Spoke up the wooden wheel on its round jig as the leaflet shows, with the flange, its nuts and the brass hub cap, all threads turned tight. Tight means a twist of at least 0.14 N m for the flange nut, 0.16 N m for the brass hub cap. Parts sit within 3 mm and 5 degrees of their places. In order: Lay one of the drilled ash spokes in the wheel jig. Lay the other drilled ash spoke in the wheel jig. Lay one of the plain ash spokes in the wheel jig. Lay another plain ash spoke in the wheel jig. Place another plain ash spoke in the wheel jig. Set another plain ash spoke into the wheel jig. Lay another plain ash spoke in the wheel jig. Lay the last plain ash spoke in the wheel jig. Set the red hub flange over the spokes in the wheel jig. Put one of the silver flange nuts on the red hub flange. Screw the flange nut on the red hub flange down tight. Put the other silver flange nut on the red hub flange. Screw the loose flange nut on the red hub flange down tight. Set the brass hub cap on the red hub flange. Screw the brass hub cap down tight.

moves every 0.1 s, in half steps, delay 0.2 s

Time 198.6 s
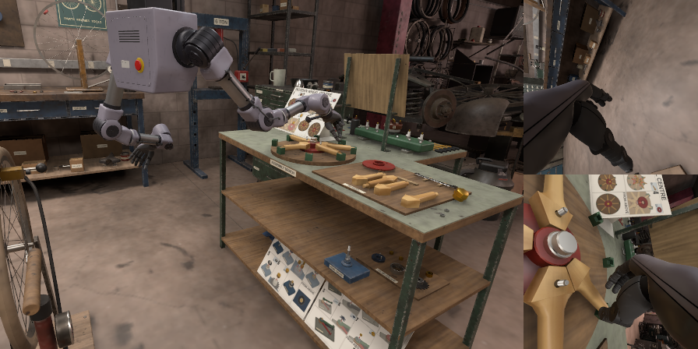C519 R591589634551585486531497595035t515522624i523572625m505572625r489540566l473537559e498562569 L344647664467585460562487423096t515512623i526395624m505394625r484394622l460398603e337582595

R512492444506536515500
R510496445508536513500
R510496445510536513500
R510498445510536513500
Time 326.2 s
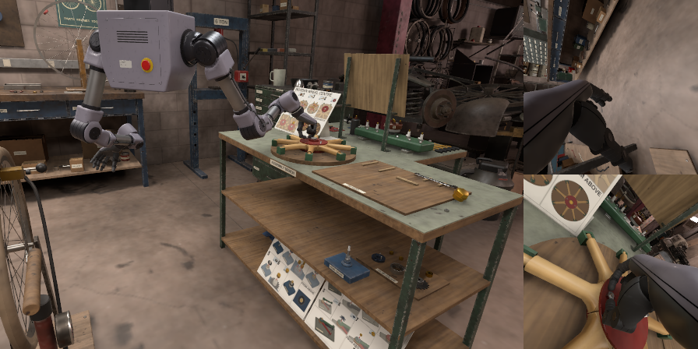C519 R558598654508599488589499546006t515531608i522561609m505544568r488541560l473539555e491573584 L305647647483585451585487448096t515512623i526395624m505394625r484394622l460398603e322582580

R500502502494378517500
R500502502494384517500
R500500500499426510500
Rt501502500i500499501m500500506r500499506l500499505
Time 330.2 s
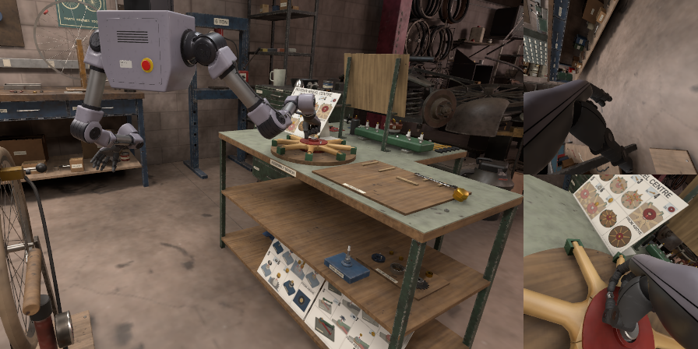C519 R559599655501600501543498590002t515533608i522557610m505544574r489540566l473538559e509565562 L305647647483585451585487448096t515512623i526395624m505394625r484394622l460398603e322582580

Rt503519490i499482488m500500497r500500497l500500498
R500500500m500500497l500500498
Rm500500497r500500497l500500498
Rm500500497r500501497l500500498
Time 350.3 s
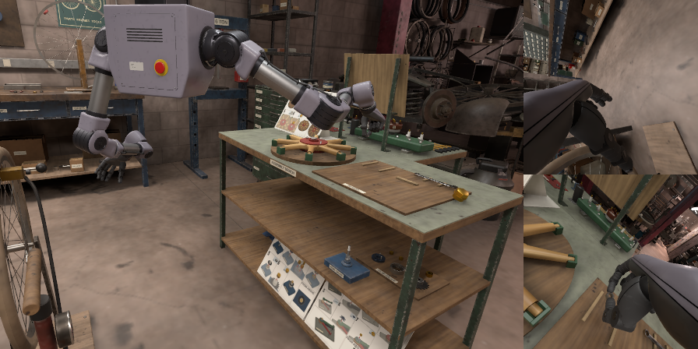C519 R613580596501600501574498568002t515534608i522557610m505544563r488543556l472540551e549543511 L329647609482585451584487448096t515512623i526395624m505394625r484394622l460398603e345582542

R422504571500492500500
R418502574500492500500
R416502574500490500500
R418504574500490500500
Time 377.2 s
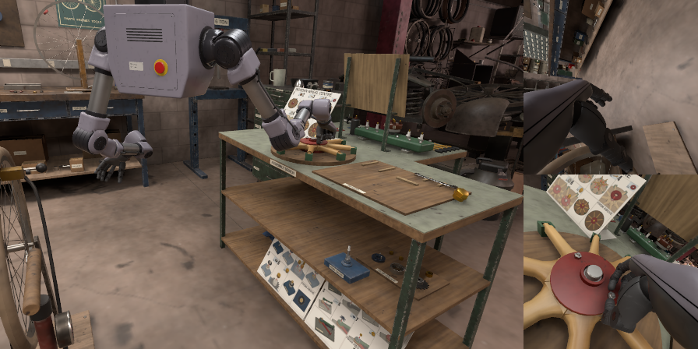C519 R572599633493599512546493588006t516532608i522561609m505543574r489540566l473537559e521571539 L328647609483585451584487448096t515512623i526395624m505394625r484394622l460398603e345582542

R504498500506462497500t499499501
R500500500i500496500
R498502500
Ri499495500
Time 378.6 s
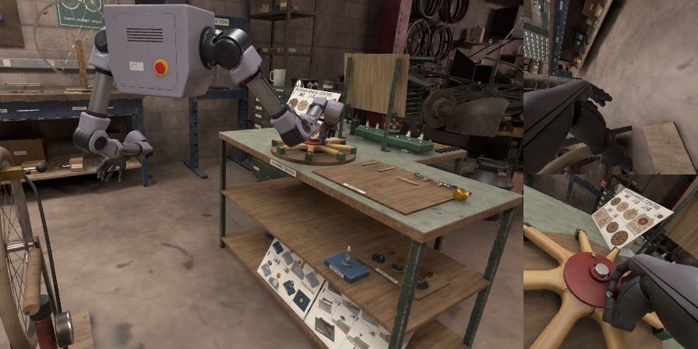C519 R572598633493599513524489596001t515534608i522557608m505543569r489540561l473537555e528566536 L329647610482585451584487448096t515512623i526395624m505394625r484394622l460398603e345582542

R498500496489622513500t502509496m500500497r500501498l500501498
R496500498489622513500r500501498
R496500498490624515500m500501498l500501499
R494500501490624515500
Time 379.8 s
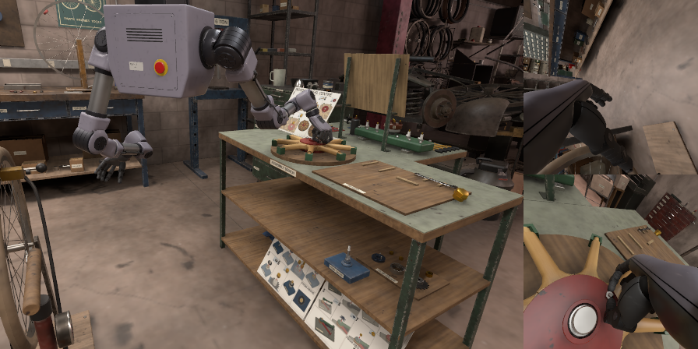C519 R571598632494599511582512444003t514533609i522558609m505543564r488542557l473538552e507560574 L328647609482585451584487448096t515512623i526395624m505394625r484394622l460398603e345582542

Rt500499500i500501500
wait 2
R500500500500494498500t501500500m500500504r500499504l500499503
R502500502504460496500i500501501m500500506r500499505l500499505
R502502500507424491500t501500500m500500506r500499506
R502502498507404489500m500500506r500500505l500500504
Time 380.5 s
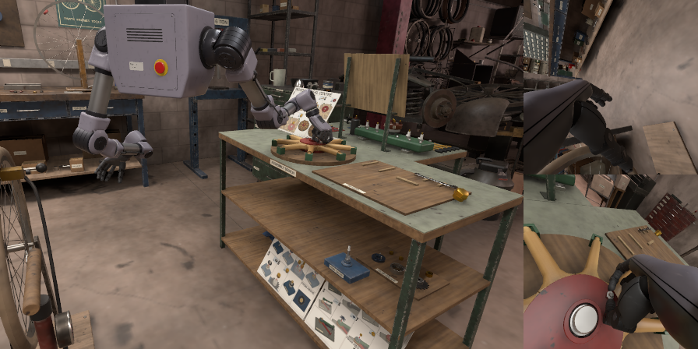C519 R571598632494599511583511445005t514532608i522560608m505543565r488541557l473538553e507560574 L328647610482585451584487448096t515512623i526395624m505394625r484394622l460398603e345582542

R504502498509398487500r500500504
R504500502509396487500l500500502
R504498500509398487500
R504498500511396487500
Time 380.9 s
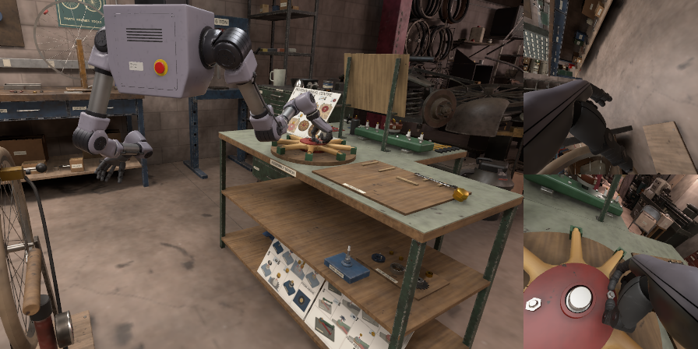C519 R571599632494599512600506503005t515532608i522561609m505543573r489540564l473537558e507570559 L328647609482585451584487448096t515512623i526395624m505394625r484394622l460398603e345582542

R504500500511404489500
R502500500507440493500t501500500
R500500500504476498500t500501500i500499500m500501501
Rt500505500i499495500
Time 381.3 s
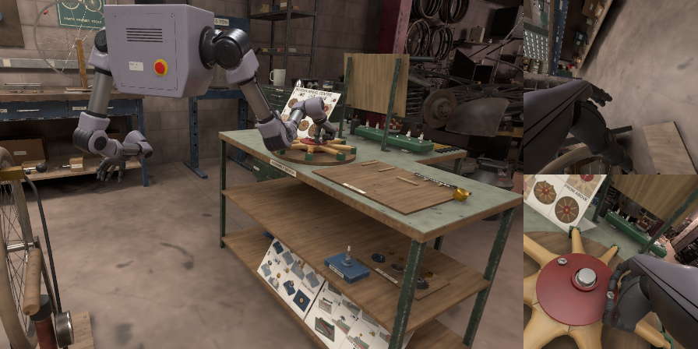C519 R572599633494599513573496568005t515532608i522561609m505543573r489540565l473537559e516573542 L328647609483585451584487448096t515512623i526395624m505394625r484394622l460398603e345582542

R500500500
Rt500499500i499495500
Rt501502498i500498498m500500499
Rt501506496i499495496m500500497r500500497l500500498
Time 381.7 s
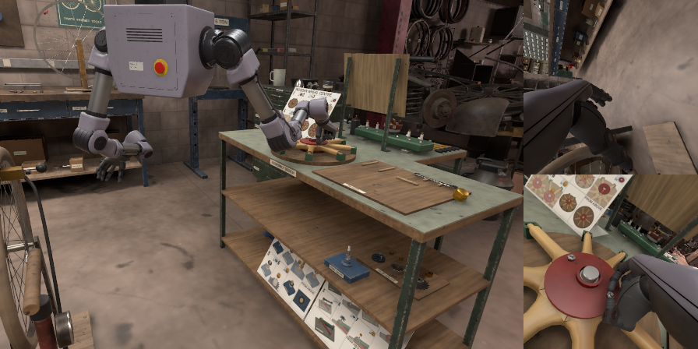C519 R572598633494599514566494575002t515534608i522558610m505544574r489540565l473537559e519572539 L328647610482585451584487448096t515512623i526395624m505394625r484394622l460398603e345582542

R500502498500506502500t502510495i500493495
R500500498497538506500m500500497r500500497l500500497
R500500498493576509500t501510496i499492496m500500497r500500497
R498500498491598511500m500500497l500500498
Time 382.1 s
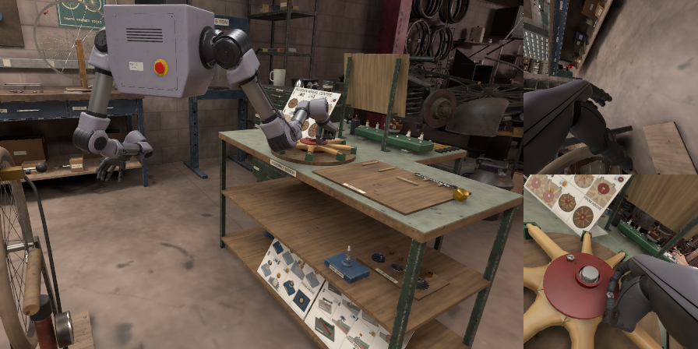C519 R572599633494599514567494574002t515534608i522557609m505544572r489540563l473537558e518572539 L328647610482585451584487448096t515512623i526395624m505394625r484394622l460398603e345582542

R496500498491602511500m500500497r500500497l500500498
R498502500491602511500m500500497r500501497l500500498
R496502500491602513500
R496502500491600513500m500500497r500501497l500501498
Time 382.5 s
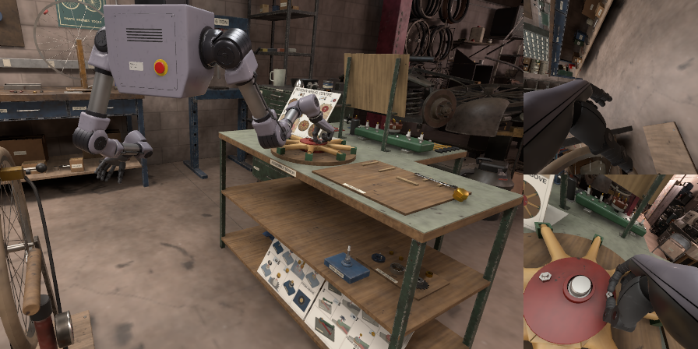C519 R572598632494599513597503522001t515535608i522557609m505544568r489540560l473537555e509572553 L328647610482585451584488448096t515512623i526395624m505394625r484394622l460398603e345582542

R496500500491594511500t502508497i500494497r500500499
R496500500493562507500t501503499i500498499m500500501l500500499
R498500500496526502500t500499500i500501500r500500502l500499501
hold
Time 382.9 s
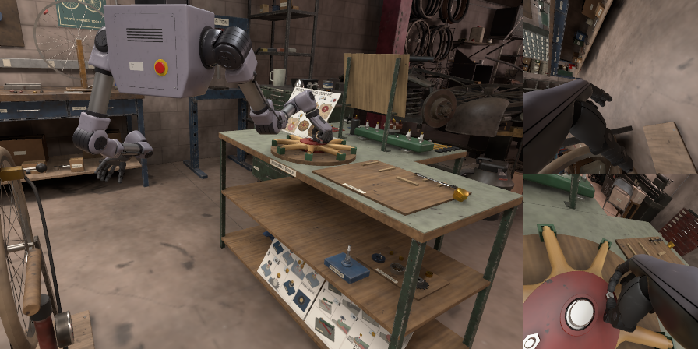C519 R571598632494599512588511454001t514534608i522557609m505544565r488541557l473538553e506562571 L329647610482585451584487448096t515512623i526395624m505394625r484394622l460398603e345582542

Rt500498500i500501500r500500501
Rt500498500i500502500
Rt500498500
Ri500502500l500500501
Rt501499500m500500503r500499504l500500503
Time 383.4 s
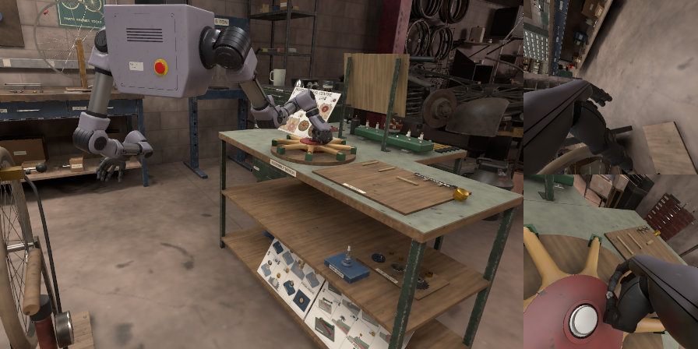C519 R571598632494599511582511444004t514533608i522559609m505544567r488541559l473537554e507560574 L328647610482585451584487448096t515512623i526395624m505394625r484394622l460398603e345582542

Rm500499505r500499505l500500504
Rm500500505r500499506l500500504
Ri500501500m500500504
Rr500500503
R500500500502492500500m500500502
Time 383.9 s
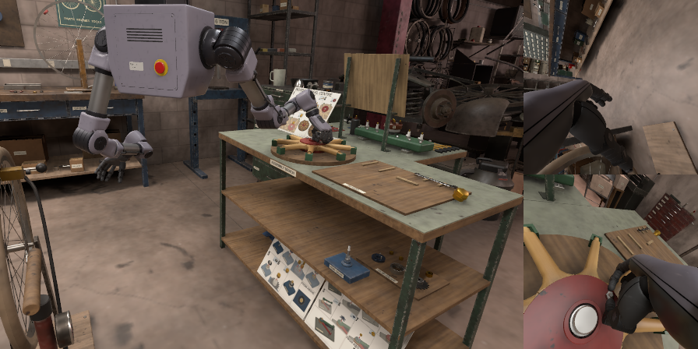C519 R571598632494599511582511444006t515531608i522560609m505543571r489540563l473537558e507560574 L328647610482585451584487448096t515512623i526395624m505394625r484394622l460398603e345582542

R502502502504454496500
R502502500507412491500
R502502498509390487500
R502500498511384487500
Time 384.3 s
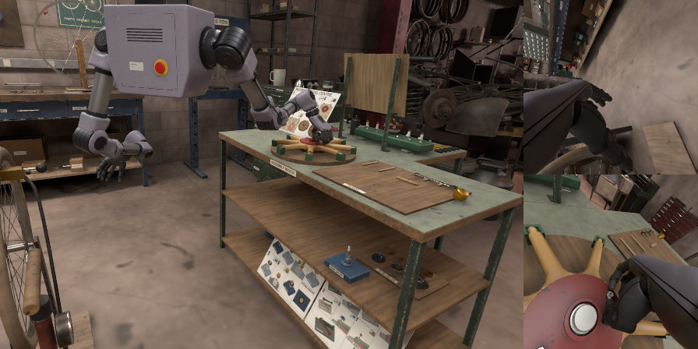C519 R571598633494599512588511454007t515531608i522561609m505544574r489540566l473537559e506562571 L329647610482585451584487448096t515512623i526395624m505394625r484394622l460398603e345582542

R502500502511384487500
R504498504511386487500
R504498502511386487500
R504498502513384486500
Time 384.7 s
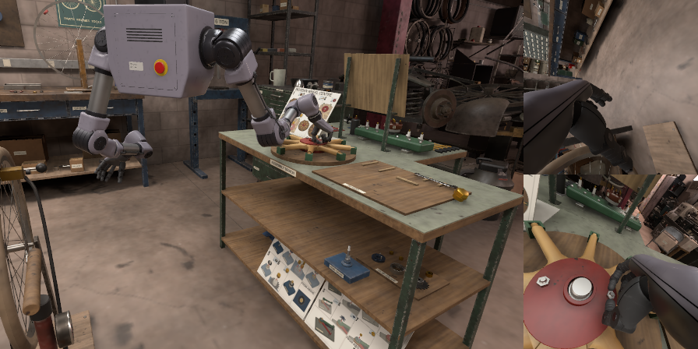C519 R571599633493599512595503532007t515531608i522561609m505544574r489540566l473537559e510573552 L328647609482585451584487448096t515512623i526395624m505394625r484394622l460398603e345582542

R502500502513382486500
R504498500513390486500t500500501
R504498500509430493500
Rt500501501i500499500
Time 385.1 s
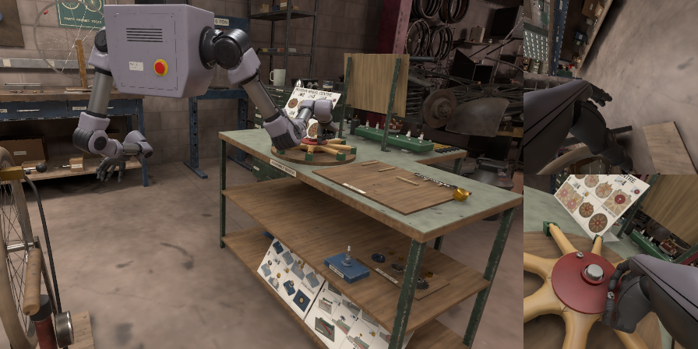C519 R572599633493599512541492591006t515532607i522561609m505544574r489540566l473537559e524569537 L328647609483585451584487448096t515512623i526395624m505394625r484394622l460398603e345582542

R498502500502494502500t500505500i499496500
hold
Ri499496500
Rt500500499i500499500
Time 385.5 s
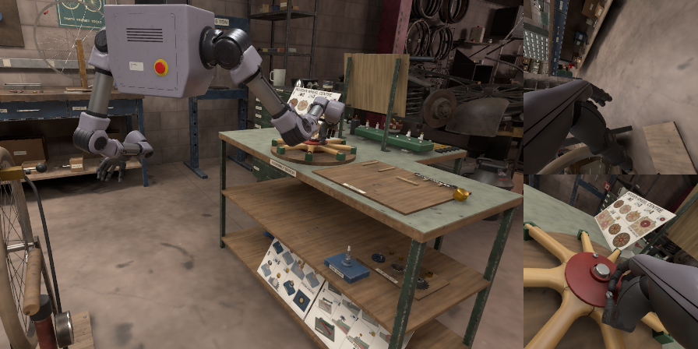C519 R572598633493599514511487599004t515533608i522560609m505544574r489540566l473537559e530565536 L328647610482585451584487448096t515512623i526395624m505394625r484394622l460398603e345582542

Rt501504498i500496498m500500498r500500498l500501499
Rt501508496i499493495m500500497r500500497l500500497
R500500500t501509496i499492495
R500500500498508500500t501510496i499491495m500500497r500500497l500500498
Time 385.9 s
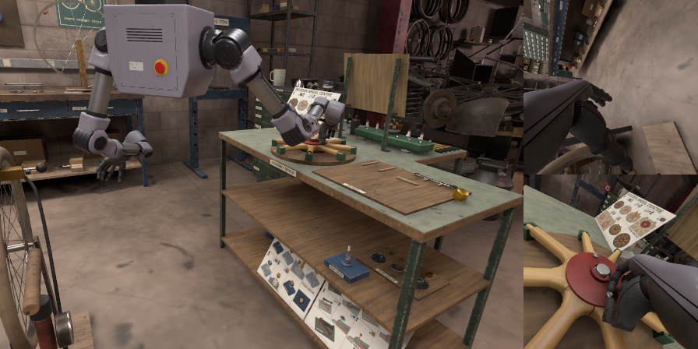C519 R572598633493599514511487599002t515534608i522558609m505544574r489540566l473537559e530564536 L328647610482585451584487448096t515512623i526395624m505394625r484394622l460398603e345582542

R500502500494546505500m500500497r500500497l500500498
R500502498493586511500m500500497l500500498
R498502496493608513500m500500497r500500497l500500498
R498502498491616513500
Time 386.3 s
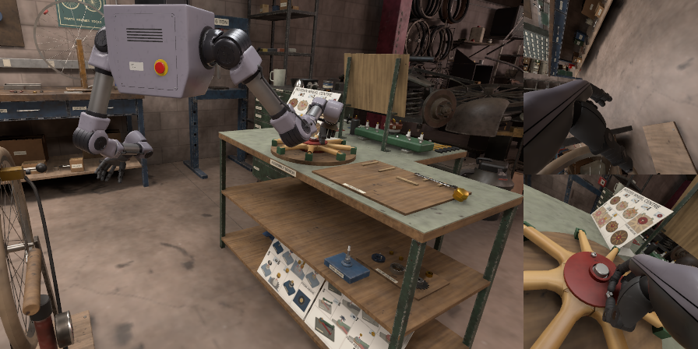C519 R572598633493599513523489597001t515535608i522557609m505544570r489540562l473538556e528566536 L329647610482585451584487448096t515512623i526395624m505394625r484394622l460398603e345582542

R498502498491616513500m500500497r500501497l500501498
R496502498491616513500
R496502498489616513500m500500497r500501498l500501498
R496502500490618515500
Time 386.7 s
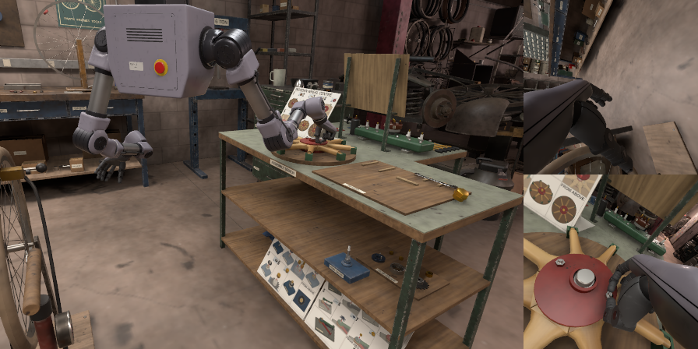C519 R572598632493599513586499551001t514535608i522557609m505544567r489540559l473538554e513573545 L328647609482585451584487448096t515512623i526395624m505394625r484394622l460398603e345582542

R496502500490618515500t503510495m500501498r500501498l500501499
R494500501489606513500t503508496i500494497r500501499
R496500500491570507500t501503499i500498499m500500501r500500501
Rt500499500i500501500r500499501l500499501
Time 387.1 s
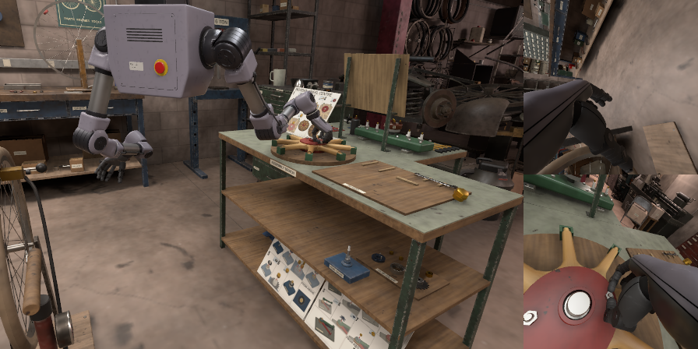C519 R572599632494599513596510472001t514534608i522557608m505544564r488542557l473539552e506567565 L328647610482585451584488448096t515512623i526395624m505394625r484394622l460398603e345582542

R498502500498506500500
Rt500498500i500501500
Ri500502500
Rt500498500i500502500
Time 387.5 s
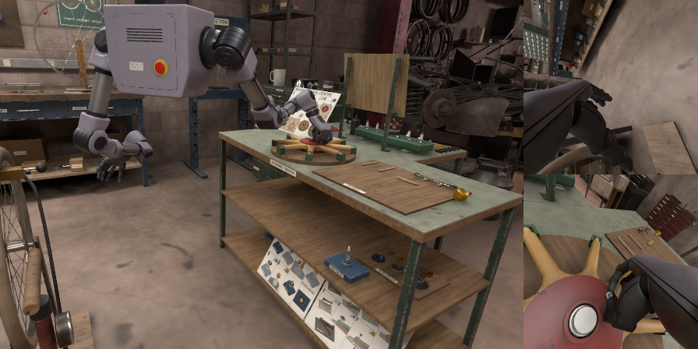C519 R571598632494599511582511444002t514534608i522558609m505544565r488541557l473538552e507560574 L328647609482585451584487448096t515512623i526395624m505394625r484394622l460398603e345582542

hold
Rt501499500m500499503r500499503l500500502
Ri500501501m500500506r500499506l500499504
Rm500500506l500499505
Rm500500506r500500505l500500505
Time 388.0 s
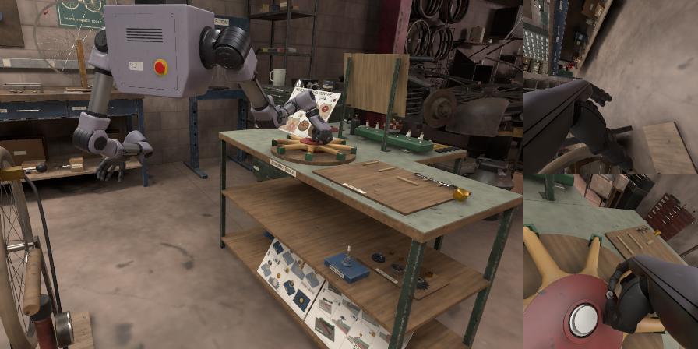C519 R571599632494599511582511444005t514532608i522560609m505544565r488541557l473538553e507560574 L328647609482585451584487448096t515512623i526395624m505394625r484394622l460398603e345582542

Rr500500503l500500503
R500500500500492500500i500501500
R502500502504454496500
R502502502507414491500
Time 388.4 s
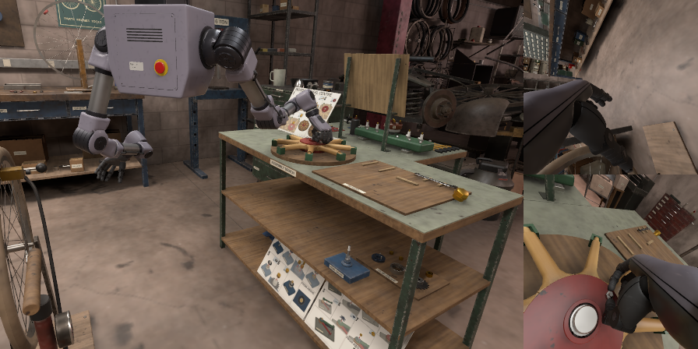C519 R571598632494599511582511444006t515532608i522560609m505543573r489540564l473538559e507560574 L328647610482585451584487448096t515512623i526395624m505394625r484394622l460398603e345582542

R502504498509392489500r500500501
R504500498509386487500m500500501
R504500502511386487500
R502498502511386487500i500500501
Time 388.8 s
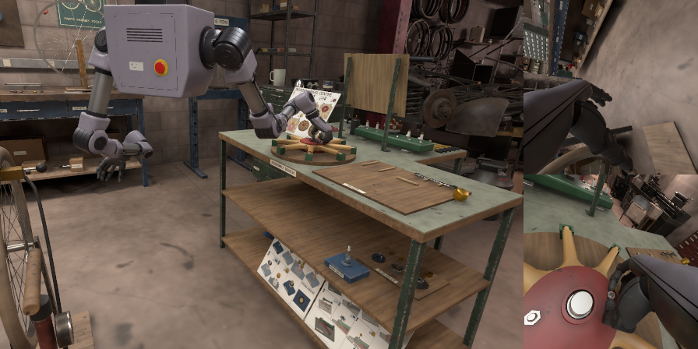C519 R571599632493599511599508491006t515532608i522561609m505543573r489540565l473537559e506569562 L328647609482585451584487448096t515512623i526395624m505394625r484394622l460398603e345582542

R502498502511386487500
R502498502513386486500l500500501
R504500502513386488500
R504500500511394489500t500500501
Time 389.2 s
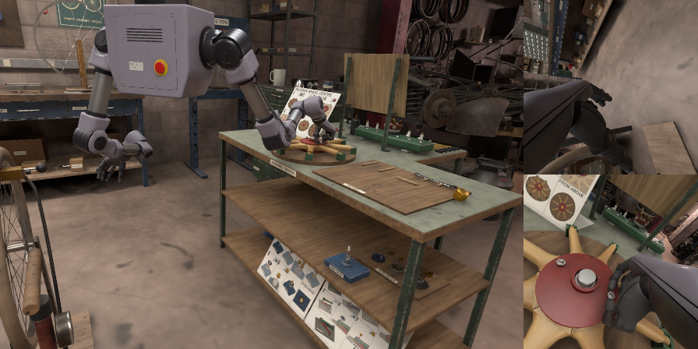C519 R572599633494599511575497566006t515532608i522561610m505543574r489540566l473537559e516572543 L328647609482585451584487448096t515512623i526395624m505394625r484394622l460398603e345582542

R504498500509432493500
R502498500506472497500t500500501i500498499
Rt500504500i500495499
Rt500505500i500495500
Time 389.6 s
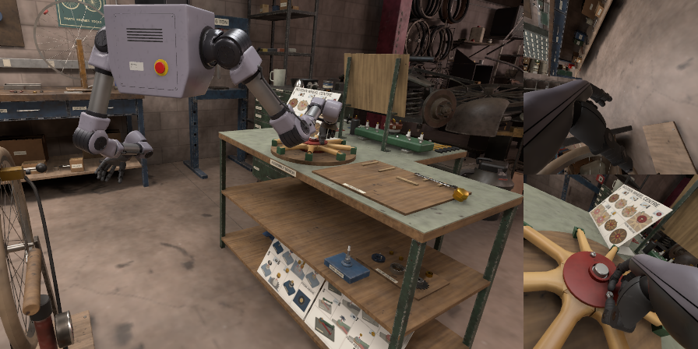C519 R572598633494599513515488598005t515532608i522561610m505543574r489540566l473537560e529565536 L329647610483585451584487448096t515512623i526395624m505394625r484394622l460398603e345582542

Ri500496500
Rt500500499i500499499
Rt501503498i500497498m500500498r500500499l500500498
R500502500500506502500m500500497r500500497
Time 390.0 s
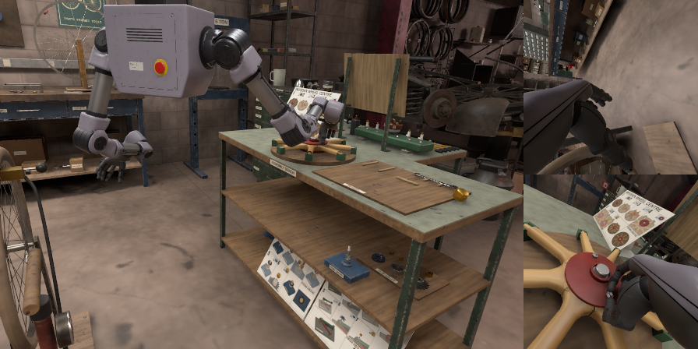C519 R572598633493599514513487598002t515534609i522558610m505543574r489540566l473537560e530565536 L328647609482585451584487448096t515512623i526395624m505394625r484394622l460398603e345582542

R500502498497540506500t501505498i500495498m500500497l500500497
R500502498493576509500t501506498m500500497r500500497
R498504498491596511500i499494497m500500497r500500497l500500498
R498504498493600511500t501507497m500500497l500500498
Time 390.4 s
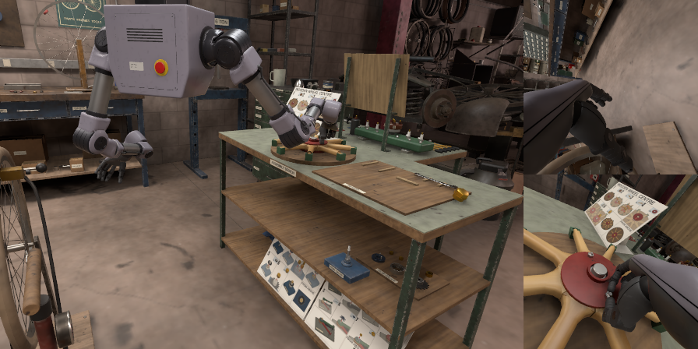C519 R572598633493599514530489595001t516534608i522557609m505543571r489540563l473537557e528566535 L329647610482585451584487448096t515512623i526395624m505394625r484394622l460398603e345582542

R498502498493602513500i499493497m500500497r500501498l500500498
R496502498491600511500t501508496i499493496m500500497r500501498l500501498
R496502498491602511500t501509496i499492496m500500497r500501498l500501498
R496502500491594511500t501507497i500494497
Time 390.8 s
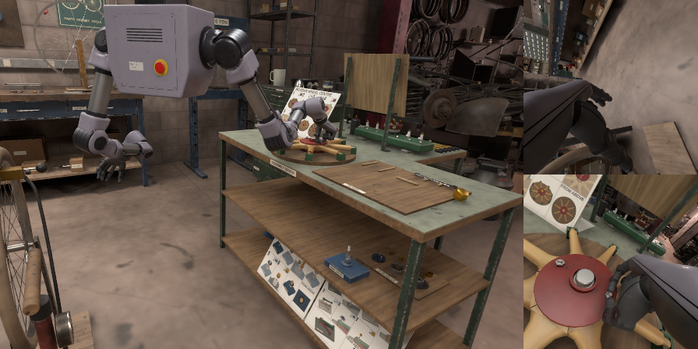C519 R572598632493599514585498553001t515534608i522557609m505543568r489541560l473538555e515573543 L328647609482585451584487448096t515512623i526395624m505394625r484394622l460398603e345582542

R496502500495560507500t501502499i500498499m500500501r500500501l500499500
R496502500496526502500t501500500i500501500m500500502l500499501
Rt501499500
Ri500501500l500500501
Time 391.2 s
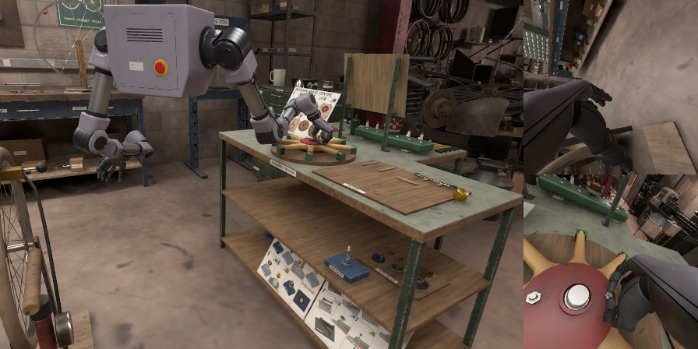C519 R572598632495599513600505501002t514534608i522557609m505543566r488541559l473538554e507571558 L329647610482585451584487448096t515512623i526395624m505394625r484394622l460398603e345582542

Rt500498500i500501500
Rt500497500i500502500
Rt500498500i500502500
Rt500499500
Ri500501500m500500502r500499502l500500501
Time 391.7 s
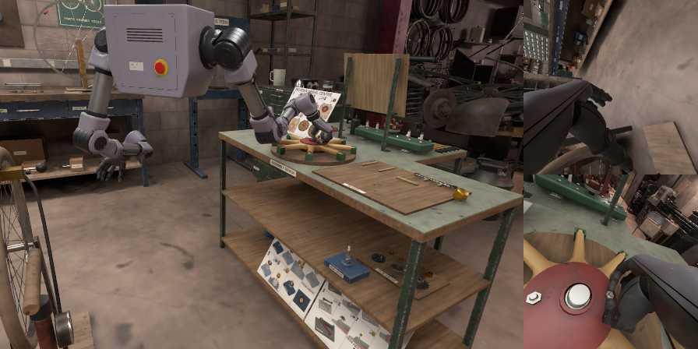C519 R571599632495599512600505501005t515531608i522559609m505543567r488541560l473538555e507571558 L328647610482585451584487448096t515512623i526395624m505394625r484394622l460398603e345582542

Rt500501500m500500504r500499504l500500503
Rm500500505r500499504l500500504
Rm500500504r500500504
R502500500500494500500i500501501m500500503
R502500502497458494500l500500501
R502500502497418488500t500499500
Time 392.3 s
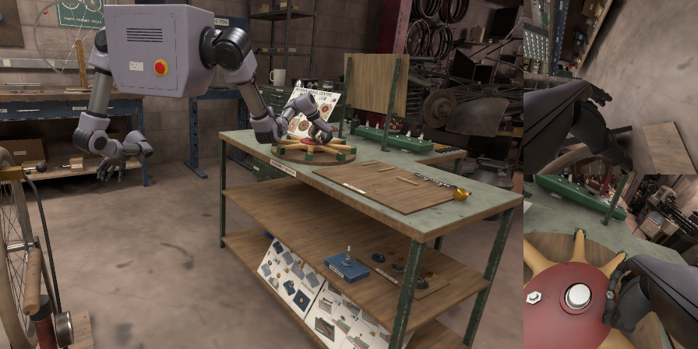C519 R571599632494599512600505501005t515532608i522561609m505543572r489540564l473538558e507571559 L328647610482585451584487448096t515512623i526395624m505394625r484394622l460398603e345582542

R500502502496398484500
R502500502496396486500
R502500502495412491500
R502500502495432493500
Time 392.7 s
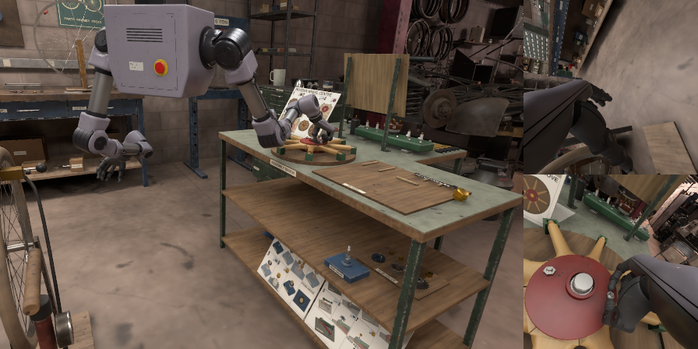C519 R572599632497600507589500546006t515531608i522561610m505543574r489540566l473538559e511573550 L328647609482585451584487448096t515512623i526395624m505394625r484394622l460398603e345582542

R500500502497444494500
R498500502498450496500t500502500i500498499
R500500500498468498500t500505500i499495499
R502500500500486500500
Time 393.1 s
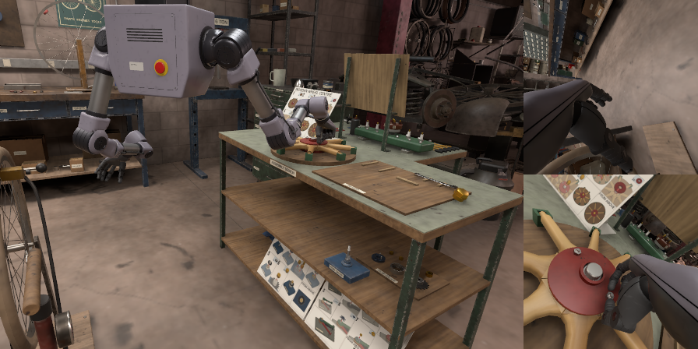C519 R572599633500600503553498585007t515531608i522561610m505543574r489540566l473538559e518571543 L328647610482585451584487448096t515512623i526395624m505394625r484394622l460398603e345582542

Rt500499500i499495500
Rt500499500i500500501
Rt501507496i499494496m500500499r500500499l500500499
Rt502515493i499488492m500500497r500500497l500500497
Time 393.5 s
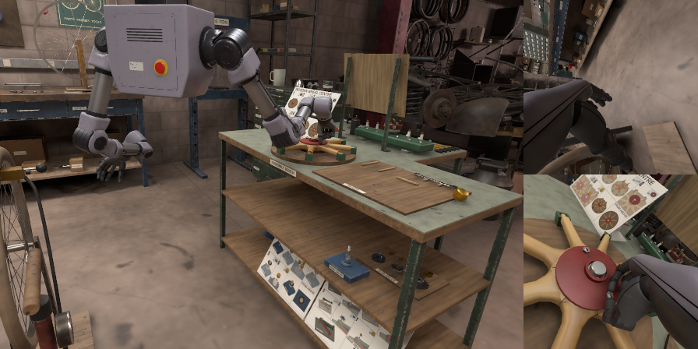C519 R572599633501600502540498592002t515534609i522557610m505543574r489540566l473538559e521569542 L328647609482585451584487448096t515512623i526395624m505394625r484394622l460398603e345582542

hold
Rt502514494i499488493m500500497r500500497
Rm500500497r500500497l500500498
Rm500500497l500500498
